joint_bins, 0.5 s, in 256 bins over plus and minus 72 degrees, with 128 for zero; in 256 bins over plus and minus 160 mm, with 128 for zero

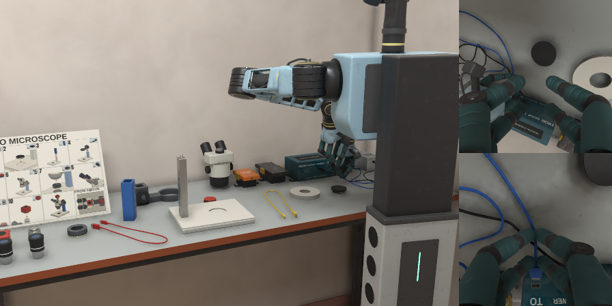R joints 28 7 -40 84 17 -90 -63, 510 -59 45, 22 5 -97, -21 98 0, 0, tips 18 -8 132, 19 6 133, -19 9 132, -19 -8 131. L joints 85 35 -108 127 51 -65 34, 387 20 151, 34 -25 -91, -29 89 -36, 22, tips 19 19 131, 19 -19 131, -19 -19 131, -19 19 131. Torso joints 750. Base. Camera -1223 687 607, 95 -17 -25, -17 -98 -1

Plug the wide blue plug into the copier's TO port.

133 125 126 120 126 129 127 0 128 128 128 128 128 128 128 128 128 128 128 128 128 128 128 128 128 128 128 50 128 128 128 128 128 128 128 128 128 128 128 128 128 128 128 128
